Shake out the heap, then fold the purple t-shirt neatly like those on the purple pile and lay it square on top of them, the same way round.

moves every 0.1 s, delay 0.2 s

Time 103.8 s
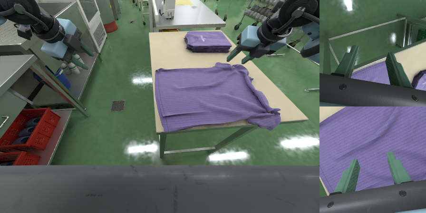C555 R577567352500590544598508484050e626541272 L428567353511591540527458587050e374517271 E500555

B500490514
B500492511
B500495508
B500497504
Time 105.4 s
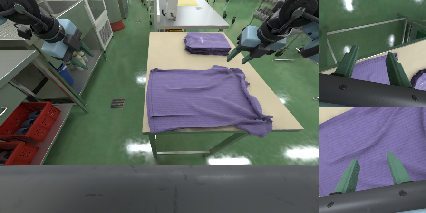C555 R577567352500590544598508484050e625541273 L428567353511591540527458587050e373517270 E500555

B500463500
B500462500
B500462500
B500463500
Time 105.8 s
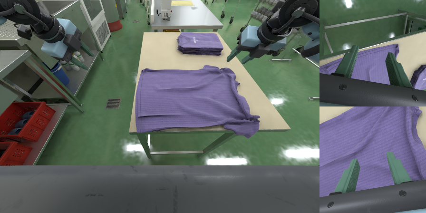C555 R577567352500590544598508484050e625541273 L428567353511591540527458587050e372517270 E500555

B500465500
B500467501
B500469501
B500471500
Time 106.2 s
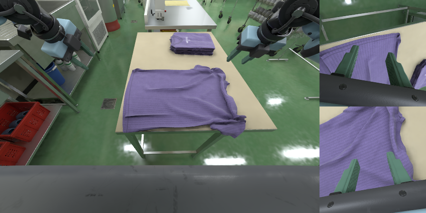C555 R577567352500590544598508484050e625541273 L428567353511591540527458587050e372517270 E500555

B500474500
B500478500
B500482500
B500486500
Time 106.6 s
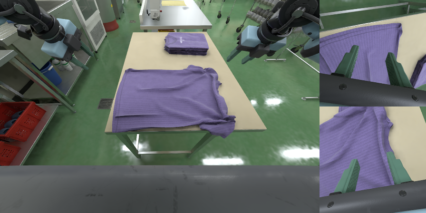C555 R577567352500590544598508484050e625541273 L428567353511591540527458587050e373517270 E500555

B500490500
B500494500
hold
hold
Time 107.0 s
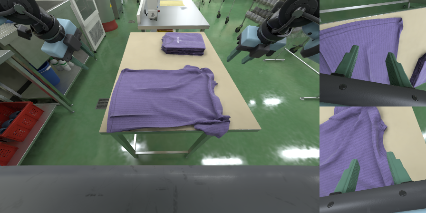C555 R577567352500590544598508484050e626541273 L428567353511591540527458587050e374517270 E500555

hold
hold
hold
R503506502498506501520
